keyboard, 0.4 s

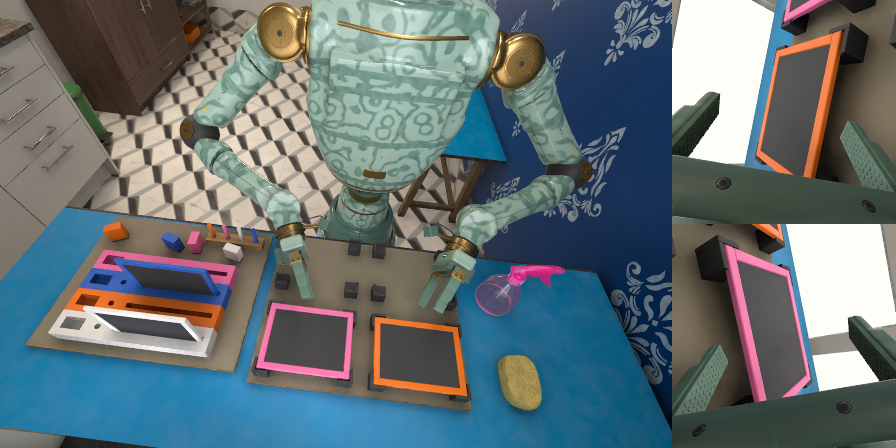R -21 629 294, 32 37 -87, -4 -92 -40, 110. L 246 613 271, -51 42 -75, 6 88 46, 110. Base. Camera 724, 5 79 61, 100 -7 0

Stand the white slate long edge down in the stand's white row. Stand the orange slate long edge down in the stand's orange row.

R> f1 L> a1 f10 s7 k4
